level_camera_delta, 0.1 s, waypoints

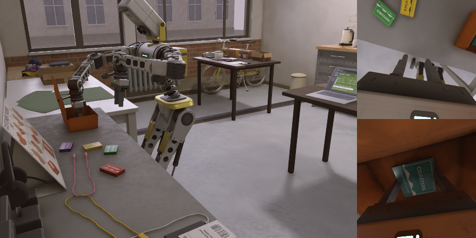R -566 543 1649, 0 100 0, -46 0 89, 89. L -298 392 1458, -12 99 -7, -53 0 85, 45. Base. Camera 563, -1 31 95, 100 2 0

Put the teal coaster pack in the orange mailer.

R500502500500500500521 L500500500500500501540 B500500500
